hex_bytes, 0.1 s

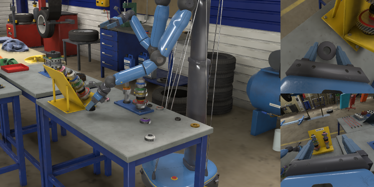R -247 322 2646, -79 31 -52, -55 0 84, 94. L -305 763 2168, -60 78 19, 29 0 96, 59. Base. Camera 815, 0 30 95, 100 -1 0

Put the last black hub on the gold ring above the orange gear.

80080080080080080000085E89B7287927F8887793800800800
